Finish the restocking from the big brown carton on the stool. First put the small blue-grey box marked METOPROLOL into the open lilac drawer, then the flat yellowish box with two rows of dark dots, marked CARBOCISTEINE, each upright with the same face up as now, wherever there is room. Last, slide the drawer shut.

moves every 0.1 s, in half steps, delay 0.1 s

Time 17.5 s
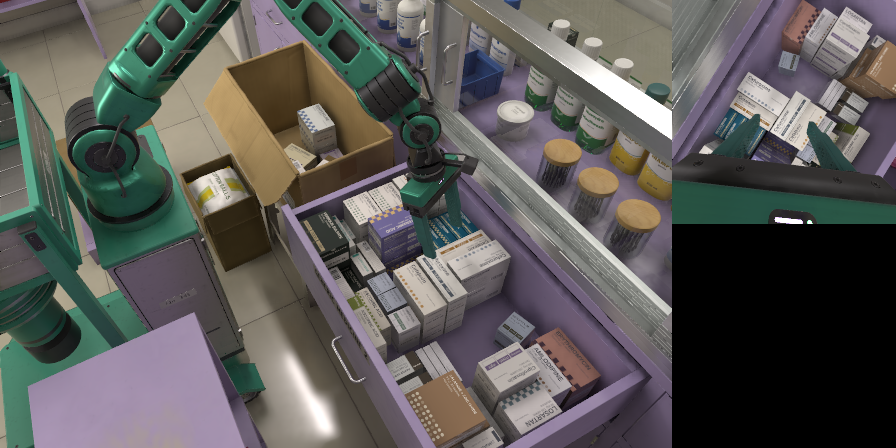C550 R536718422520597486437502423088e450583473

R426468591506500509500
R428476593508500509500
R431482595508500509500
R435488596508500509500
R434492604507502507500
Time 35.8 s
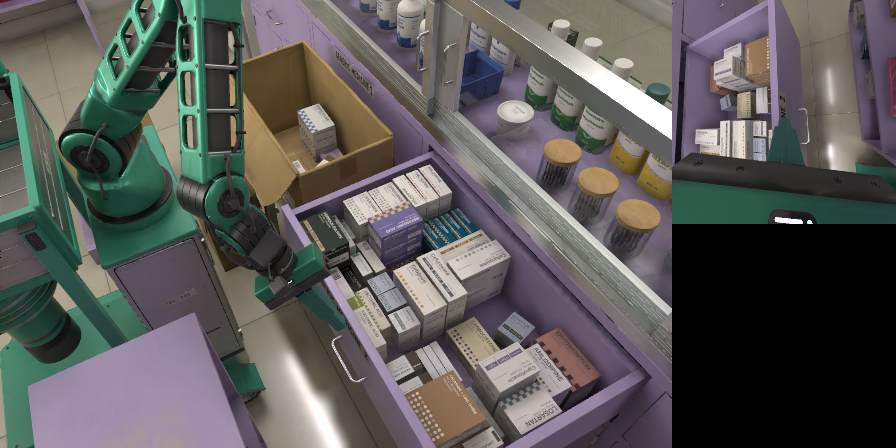C550 R484728372553583481415549478000e452584424

R493584507493510485500e588616469
R504568510496506490500e572598492
R503544506499502494500e550568508
R500524500
hold
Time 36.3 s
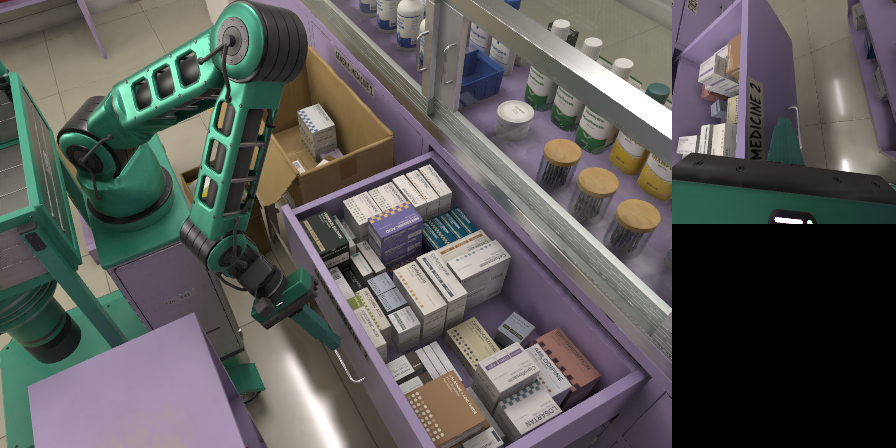C550 R483746374559577475419556480000e464603414

hold
hold
R505500503
R513502508
R518502513
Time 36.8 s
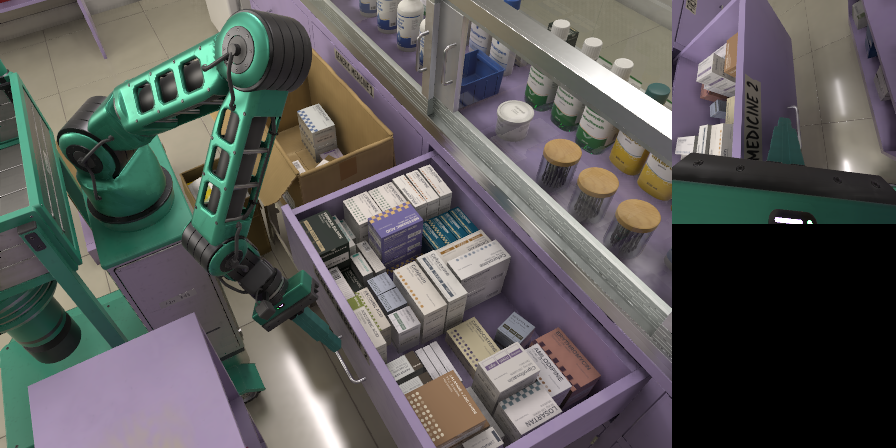C550 R484746374559577475419556480000e465603416

R520500511
R525498514
R533498517
R556498529
R573498538
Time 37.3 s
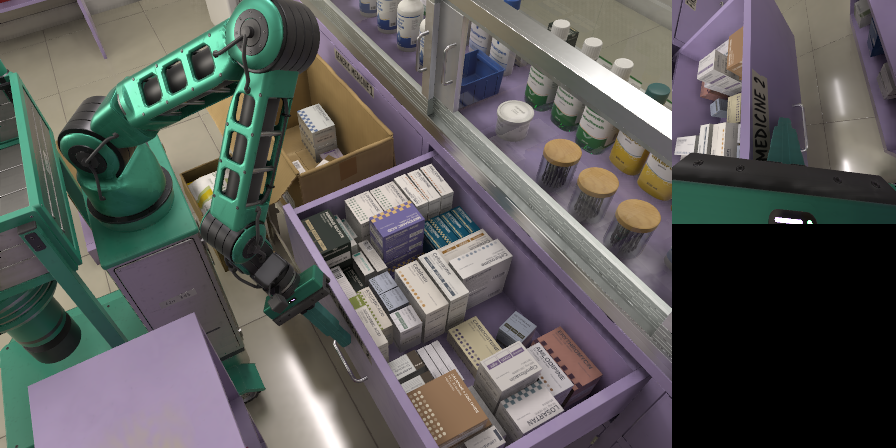C550 R490747378558577474418555481000e468602430

R589498546503496495500e522524620
R598498551503494493500e518526610
R600498550505494493500e513526591
R600498552505494491500
R598498553505492491500
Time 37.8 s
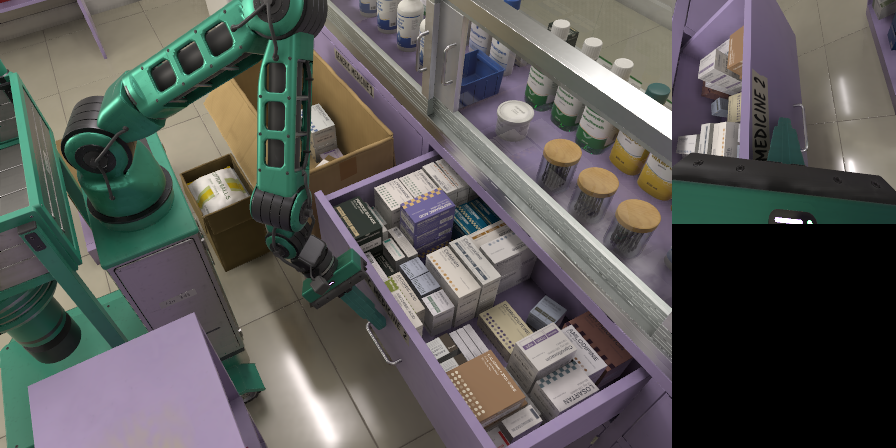C550 R511747388560577476420556480000e470604453

R600498552505492491500
R602498554507490491500
R600496554507490491500
R598496555507492491500
R598496555507492491500
